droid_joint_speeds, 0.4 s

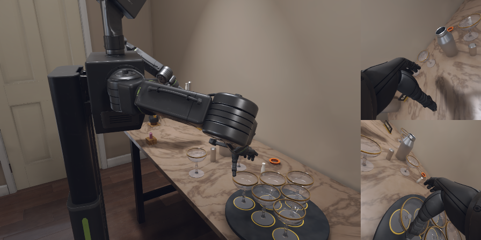R joints 91 57 -124 121 34 -28 56, 453 -146 167, 5 6 -100, 75 66 8, 81, tips 8 -21 98, 19 103 95, 3 101 97, -12 99 97, -25 103 73. L joints 21 108 -51 127 51 -27 54, 389 414 232, 0 0 -100, -100 0 0, 81, tips 13 10 103, 18 -89 104, 3 -90 105, -11 -90 102, -24 -88 86. Torso joints 834. Base. Camera 44 -920 675, 22 91 -35, 97 -24 -2

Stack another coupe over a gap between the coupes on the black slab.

[-0.08, -0.50, 0.18, 0.16, -0.11, -0.31, 0.25, 0.00, 0.006, 0.000, 0.002, 0.001, -0.010, 0.008, 0.002, -0.005, 0.006, 0.000, 0.000, 0.000, 0.005, -0.013, 0.013, 0.00, 0.00, 0.00, 0.00, 0.00, 0.00, 0.00, 0.00, 0.000, 0.000, 0.000, 0.000, 0.000, 0.000, 0.000, 0.000, 0.000, 0.000, 0.000, 0.000, 0.000, 0.000, 0.000, -0.002, 0.000, 0.000, 0.000]
